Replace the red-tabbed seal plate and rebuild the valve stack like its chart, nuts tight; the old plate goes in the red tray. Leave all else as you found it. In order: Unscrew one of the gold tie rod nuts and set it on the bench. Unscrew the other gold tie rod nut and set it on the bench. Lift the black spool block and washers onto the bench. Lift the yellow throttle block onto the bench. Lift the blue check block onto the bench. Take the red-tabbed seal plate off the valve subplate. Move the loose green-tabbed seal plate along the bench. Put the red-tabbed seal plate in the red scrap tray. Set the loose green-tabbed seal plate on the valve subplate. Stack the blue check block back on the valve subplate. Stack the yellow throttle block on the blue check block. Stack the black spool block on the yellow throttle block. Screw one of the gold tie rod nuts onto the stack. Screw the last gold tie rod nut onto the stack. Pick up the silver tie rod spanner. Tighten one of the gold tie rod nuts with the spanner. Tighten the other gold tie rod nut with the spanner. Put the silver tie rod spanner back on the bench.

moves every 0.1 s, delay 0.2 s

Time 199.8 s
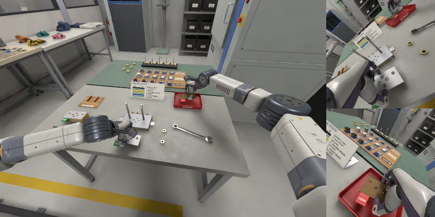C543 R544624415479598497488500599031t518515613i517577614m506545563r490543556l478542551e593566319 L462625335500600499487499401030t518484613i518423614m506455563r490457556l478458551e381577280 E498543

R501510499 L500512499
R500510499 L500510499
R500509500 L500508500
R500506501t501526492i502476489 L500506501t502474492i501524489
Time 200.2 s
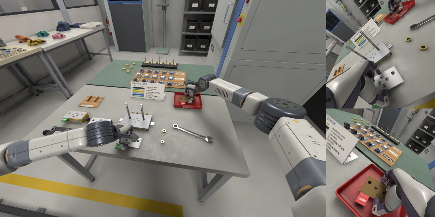C543 R544629415479598497488500599031t518515613i517577614m506545563r490543556l478542551e592569318 L462630335500600499487499401030t518484613i518423614m506455563r490457556l478458551e381580279 E498543

Rt501522494i502479491m500500499 Lt501478494i500521491
Rt500516497i501485495 L500501500t501484497i501515495
R500501499t500506499i502495499m501500500 Lt499494499i502505499
Rt500499502i502501502m500500501 Lt499501501i501499502
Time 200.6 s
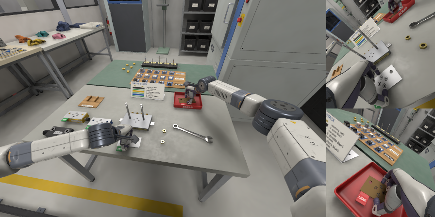C543 R544630416479598497488500599031t518515613i515577614m506545562r490543556l478542551e592570319 L462631335500600500487500401030t519485613i515423614m506455563r490457556l478458551e381580279 E498543

Rt500498503i501502504 Lt499502503i501498504
Li501498504
Ri500501502 Lt500501502
R500501500t498499502i500501502 Lt500500502i502499502
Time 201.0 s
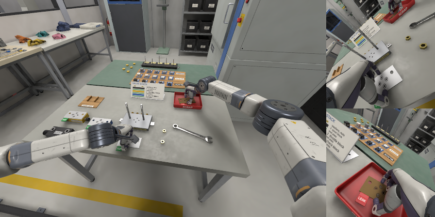C543 R544630416479598498488500599033t518514615i517578617m506545563r490543556l478542551e592570319 L462631335500600500487500401032t518486615i517422616m506455563r490457556l478458551e381580279 E498543

R500499500t499499501 L500499500t500500501
R500496500t499499501 L500495500t499500501
R500490501t501499500 L500490500t500501500i501499501
R500485501 L500485500t500502500i499499499m500501503r500501502l500501501
R500488500t500498500i500502499m500499505r500500503l500499501 L500489500t499503500i498497499m500501507r500500504l501503503
